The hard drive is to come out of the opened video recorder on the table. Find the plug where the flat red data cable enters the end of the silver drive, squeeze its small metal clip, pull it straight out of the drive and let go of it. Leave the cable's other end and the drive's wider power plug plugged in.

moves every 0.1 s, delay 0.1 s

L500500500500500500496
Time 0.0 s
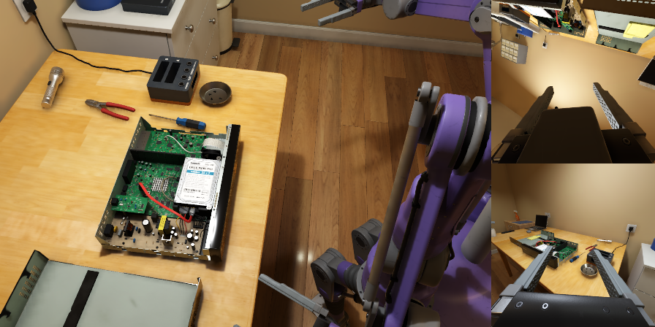C554 R547646487410507456456507590080e634603424 L502653292416507554452539421080e571584324

L497501503498502502500
L492503508496504506488
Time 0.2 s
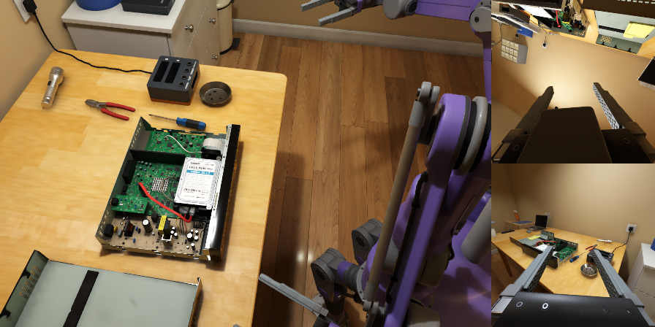C554 R547646487410507456456507590080e634603424 L502653293416507554452538421079e571584324

L484507515493508511500
L478510521490512516489
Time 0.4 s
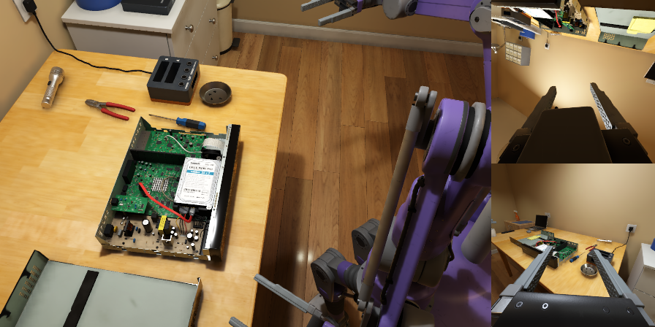C554 R547646487410507456456507590080e634603424 L500654295418504557447532422068e570585322

L474513527487515520500
L471517532484517523489
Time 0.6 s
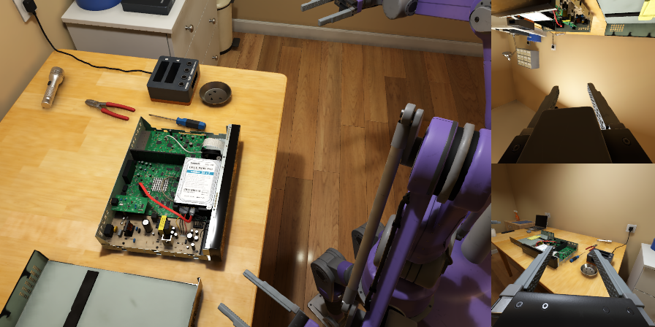C554 R547646487410507456456507590080e634603424 L495656300424499565436518426057e564586315

L471520535483518525500
L472521536483519525489
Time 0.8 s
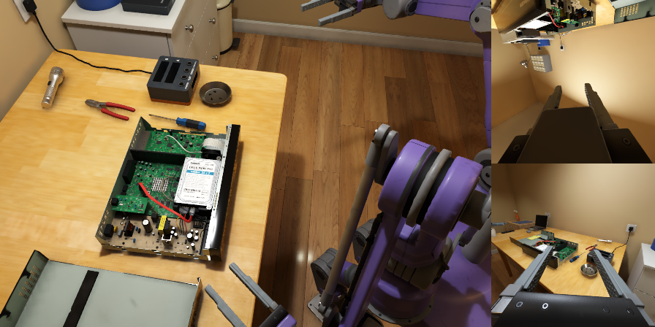C554 R547646487410507456456507590080e634603424 L488660307434495575425497434046e556589308

L474522536482519525500
L477524536482519526489
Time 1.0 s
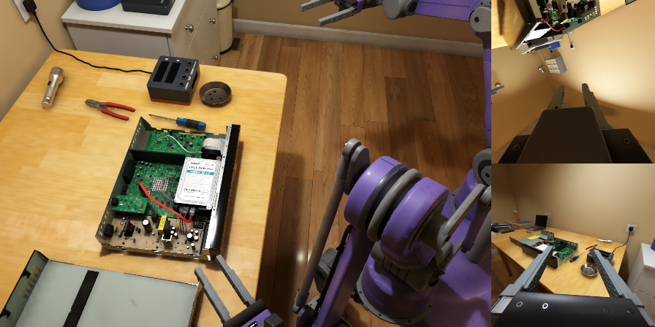C554 R547646487410507456456507590080e634603424 L482665315446494584419475446035e547594305

L479525535483519526500
L480526533483518525495
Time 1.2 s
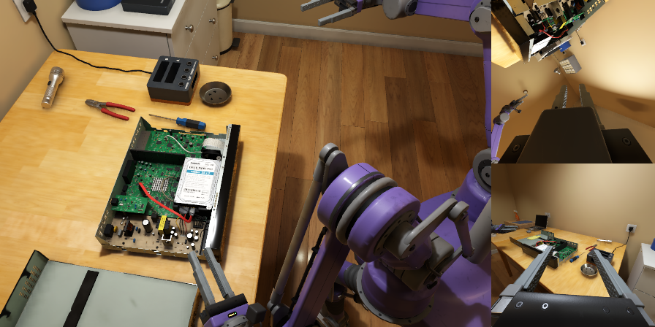C554 R547646487410507456456507590080e634603424 L477670323460496591420453463024e539598305

L483527532482518525500
L486527530482519525500
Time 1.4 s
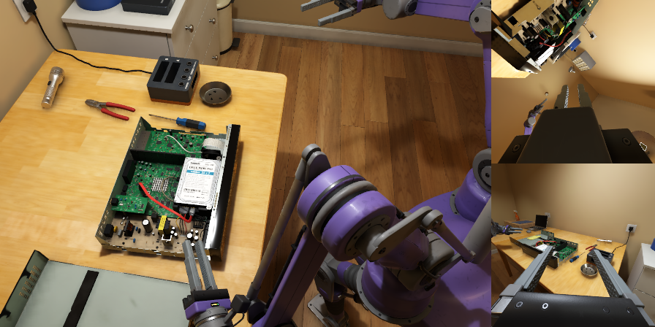C554 R547646487410507456456507590080e634603424 L473676330473501596427435480018e534601306

L488526528482519525500
L489527526483518525500
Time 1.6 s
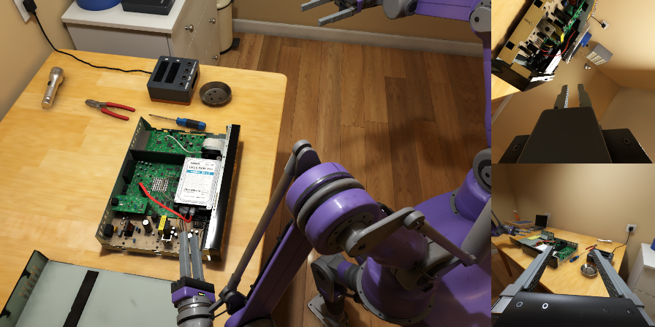C554 R547646487410507456456507590080e634603424 L470682336486510598439421500018e530604309

L492527524483518526500
L494526522483518526500
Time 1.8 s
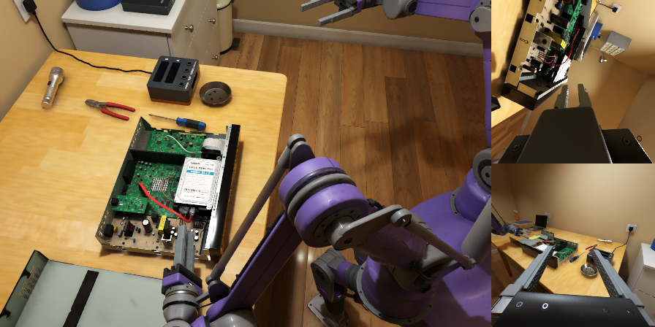C554 R547646487410507456456507590080e634603424 L468687342496521598456412517018e528605312

L496523518484517523500
L498520514485515520500
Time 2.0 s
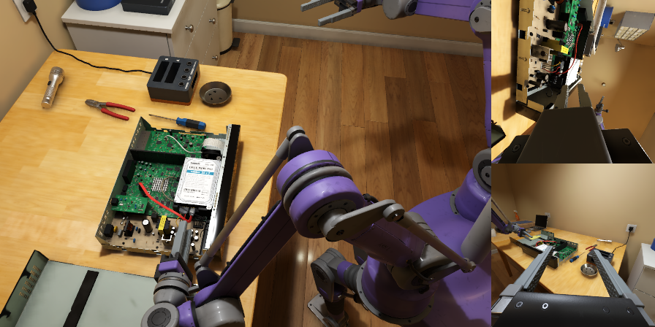C554 R547646487410507456456507590080e634603424 L467693346504533594477408533018e527605315

L499516509488511516500
L500511506492508512500
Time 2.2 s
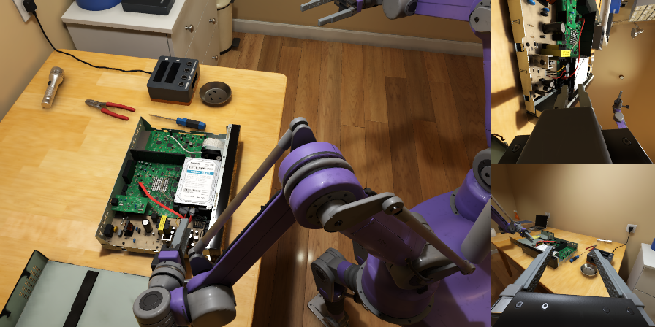C554 R547646487410507456456507590080e634603424 L467697349509543590494410544018e527605318

L500507503495505508500
L500504501497503504500
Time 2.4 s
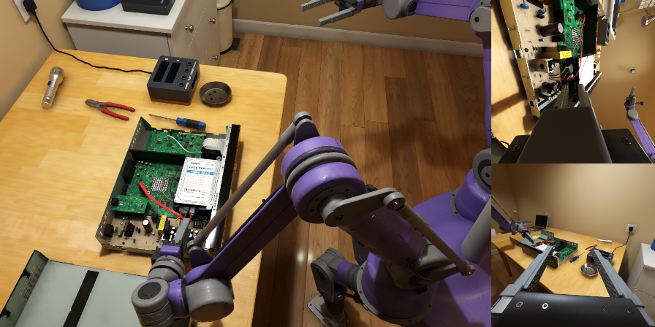C554 R547646487410507456456507590080e634603424 L467699350510548587503412548018e528604320

hold
L500500500
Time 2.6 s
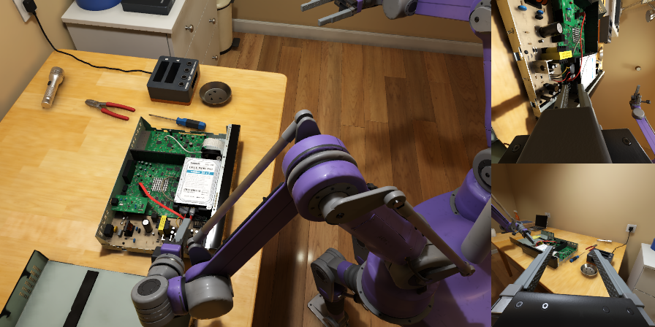C554 R547646487410507456456507590080e634603424 L467700350510550586506413550018e528604321

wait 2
L502502500
L504505500
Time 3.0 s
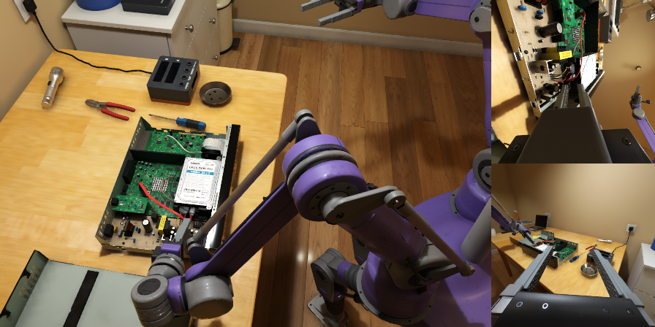C554 R547646487410507456456507590080e634603424 L467700350510550586506413550018e528604321

L503508504
L502510508
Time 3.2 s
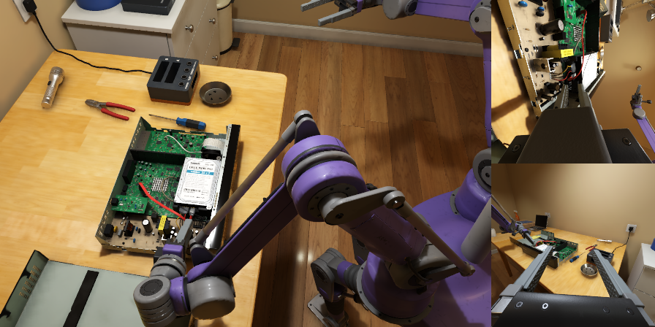C554 R547646487410507456456507590080e634603424 L468701350510550586505413550018e528604321

L501509511
L500507511
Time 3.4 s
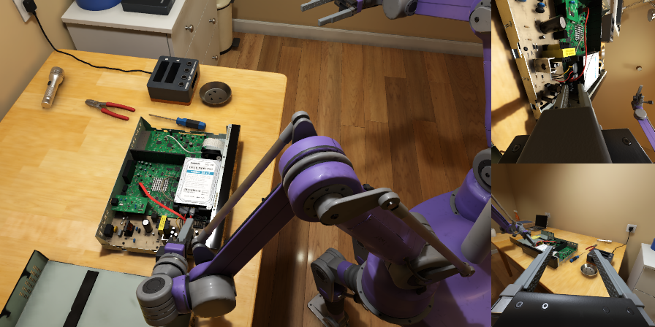C554 R547646487410507456456507590080e634603424 L468703352510550586505413550018e527605321

L499505509
L497504507
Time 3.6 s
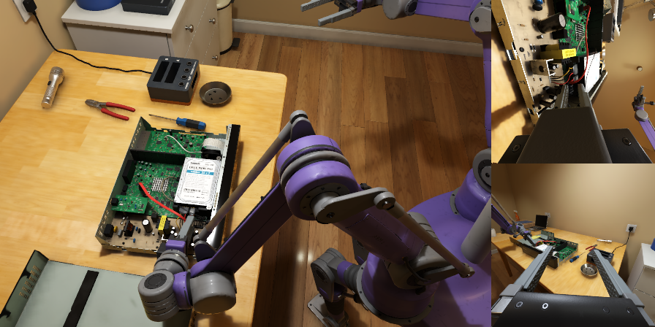C554 R547646487410507456456507590080e634603424 L468705355510550586505413550018e526605322

L495503506
L495502505
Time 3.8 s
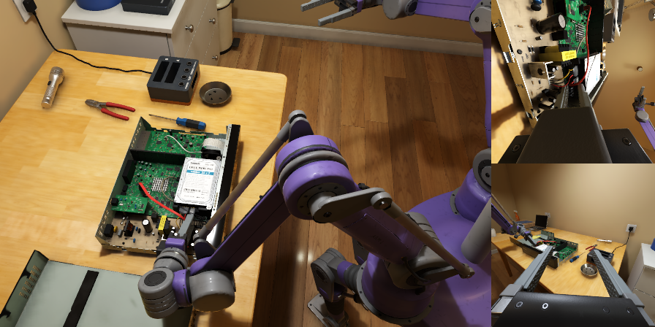C554 R547646487410507456456507590080e634603424 L467705356510550586505413550018e526606323

L497502504
L498503505
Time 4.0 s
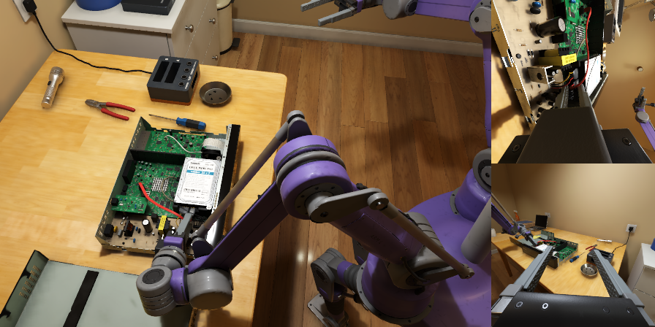C554 R547646487410507456456507590080e634603424 L466706357510550586505413550018e525606323

L500503507
L501504509
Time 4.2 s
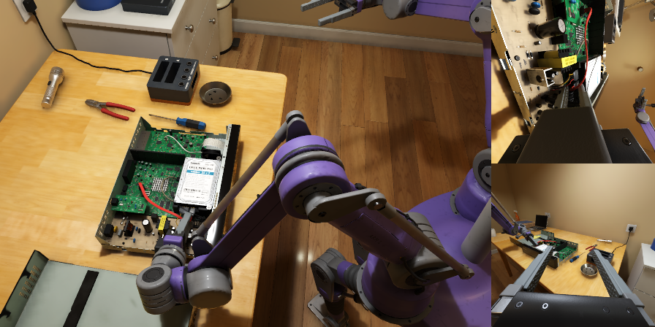C554 R547646487410507456456507590080e634603424 L466707358510550586505413550018e525607323

L501504510
L501504510
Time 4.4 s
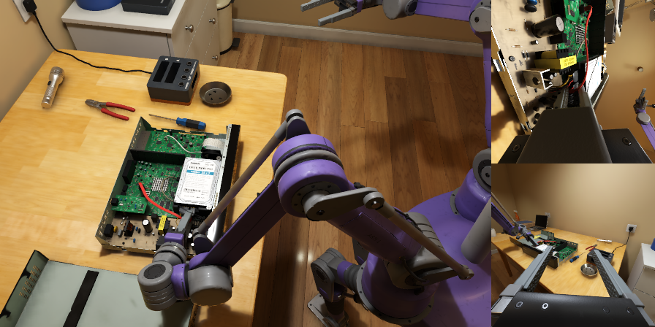C554 R547646487410507456456507590080e634603424 L466707360510550586505413550018e524607324

L501503508
L501503506
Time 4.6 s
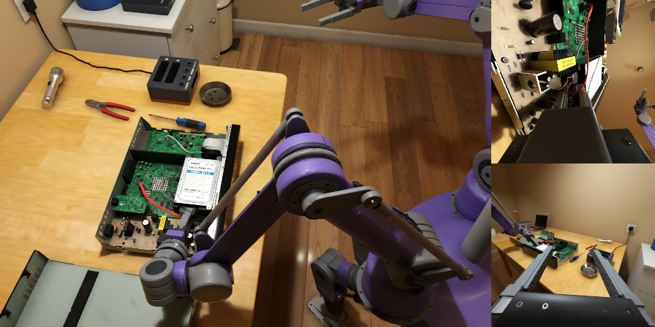C554 R547646487410507456456507590080e634603424 L466708362510550586505413550019e524607325

L501502504
hold
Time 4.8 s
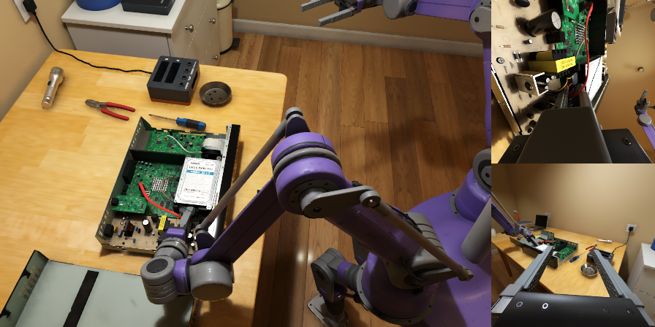C554 R547646487410507456456507590080e634603424 L466709363510550586505413550019e524608325

hold
L500500501500500501491
L500500501500500501491
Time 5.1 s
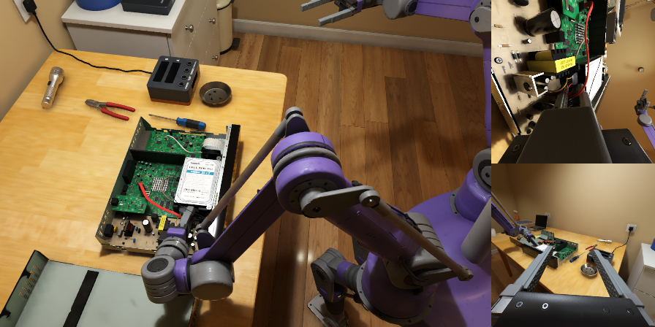C554 R547646487410507456456507590080e634603424 L467709364510550586505413550019e524608326

L500500501500500500491
L500501501500500500494
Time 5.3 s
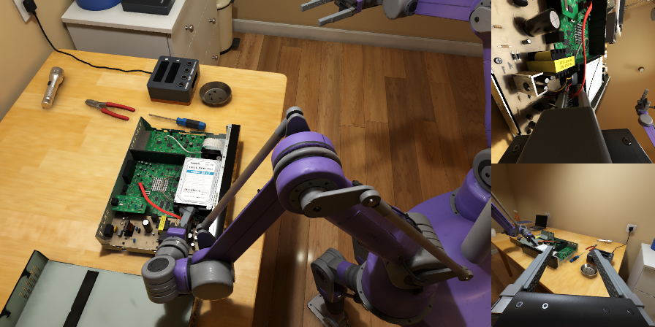C554 R547646487410507456456507590080e634603424 L467709364510550586506413550012e524608326

L500501501500500500494
L500501501500500500494
hold
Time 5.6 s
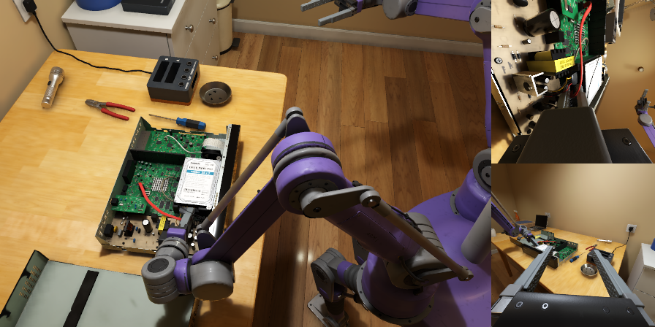C554 R547646487410507456456507590080e634603424 L467709363510550586506413549012e524608326

hold
hold
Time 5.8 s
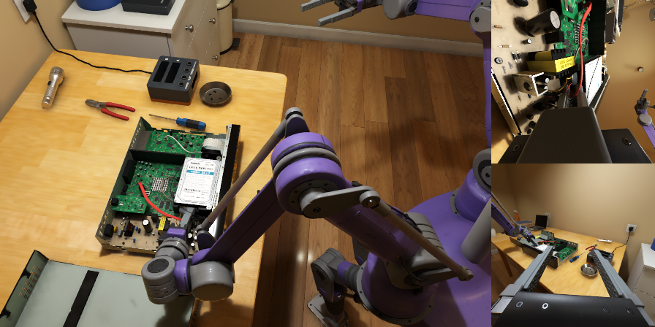C554 R547646487410507456456507590080e634603424 L467709363510550586506413549011e524608325

hold
hold
hold
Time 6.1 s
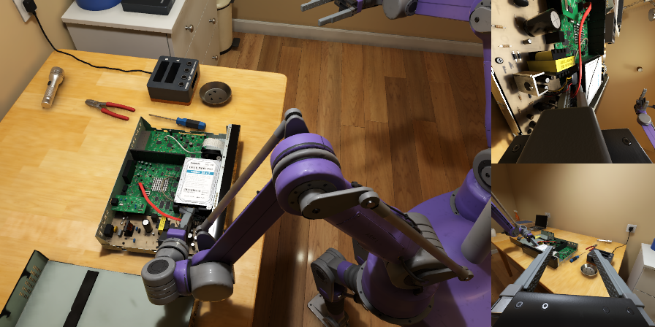C554 R547646487410507456456507590080e634603424 L467709363510549587506413549010e524608325

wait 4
L500501501
L500501499
L499501497
L499501495
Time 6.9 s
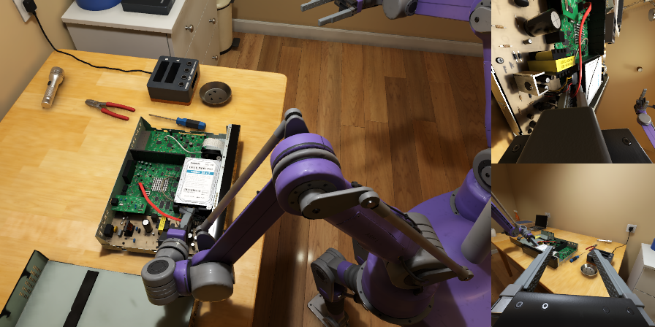C554 R547646487410507456456507590080e634603424 L467708363510549587506413549010e524608325

L499501495
L499501493
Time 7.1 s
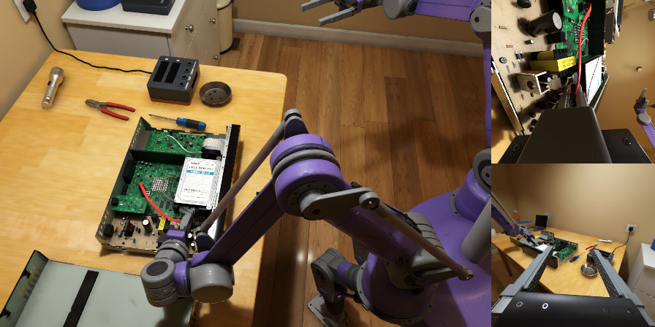C554 R547646487410507456456507590080e634603424 L466708362510549587506413549008e523608325

L499501491
L499500490
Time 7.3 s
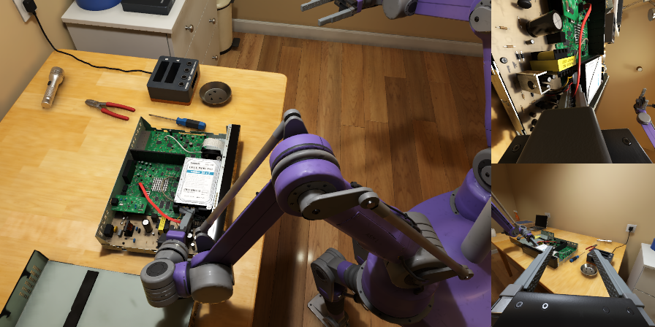C554 R547646487410507456456507590080e634603424 L466708362510549587506413548008e523608325

L498499490
L498498490
